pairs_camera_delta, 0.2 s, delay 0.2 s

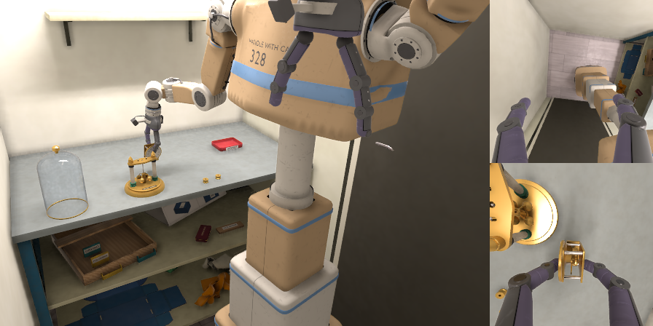R -376 -65 1482, -16 85 51, -58 -49 65, 30, tips 0 -23 145, 0 23 146. L 93 -71 482, -3 90 43, -64 -35 68, 126, tips 0 75 146, 0 -74 147. Base. Camera 1507, 4 -90 -43

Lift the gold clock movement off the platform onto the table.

R: position x=-1 y=+47 z=+36 rotation rx=-5.6 ry=+2.8 rz=-6.6 grip=-15 thumb thumb_x=+0 thumb_y=+19 thumb_z=-7 index index_x=+0 index_y=-28 index_z=-12 | L: position x=-1 y=+0 z=+0 rotation rx=+0.0 ry=+0.0 rz=+0.0 | base forward=+0 left=+0 turn_left=+0.0
